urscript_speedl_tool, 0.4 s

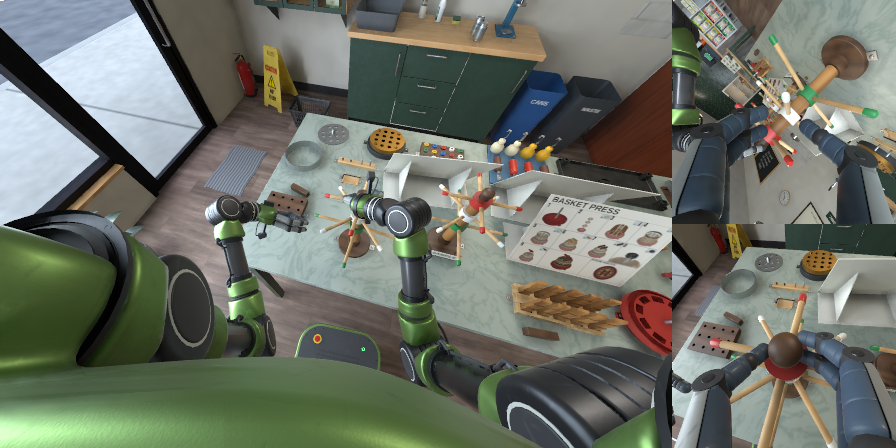R 80 552 420, -1 66 76, 100 0 2, 28, tips 0 -23 144, 12 22 146, -12 22 146. L -111 639 375, 93 35 -8, -17 63 75, 34, tips 0 26 145, 12 -25 147, -12 -25 147. Base. Camera 898, 0 87 50, 100 0 0

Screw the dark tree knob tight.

speedl(in_tool([0.000, -0.004, 0.001, -0.61, 0.00, 0.53]), a=5) # right
rq_move(230) # right
set_thumb([0.000, 0.020, -0.012]) # right
set_index([0.000, -0.018, -0.010]) # right
set_middle([0.000, -0.016, -0.010]) # right
speedl(in_tool([0.000, 0.000, 0.000, 0.00, 0.00, 0.00]), a=5) # left
rq_move(187) # left
set_thumb([0.000, 0.000, 0.000]) # left
set_index([0.000, 0.000, 0.000]) # left
set_middle([0.000, 0.000, 0.000]) # left
set_base([0.000, 0.000, 0.000])
